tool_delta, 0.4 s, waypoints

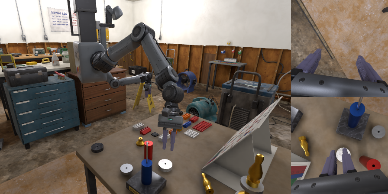R 96 409 564, -9 90 -42, -98 0 21, 19. L 37 598 1732, 1 100 0, -31 0 -95, 94. Base. Camera 1323, 1 34 94, 100 -1 0

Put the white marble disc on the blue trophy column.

R476503515490502522566 L500500500 B500500500
